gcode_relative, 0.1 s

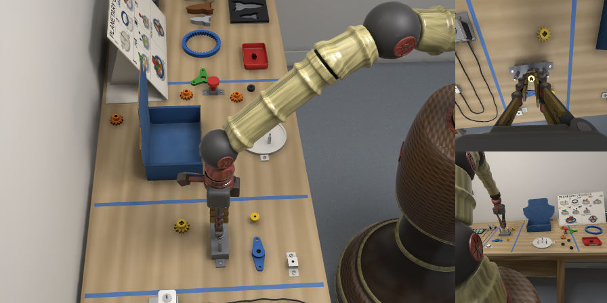R 598 473 896, 0 0 -100, 31 -95 0, 13. Camera 334 1212 2105, 20 -61 -77, -94 -33 2

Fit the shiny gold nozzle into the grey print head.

G91 G1 X0.0 Y0.0 Z0.0 A-0.2 B0.1 C3.4 S0.0
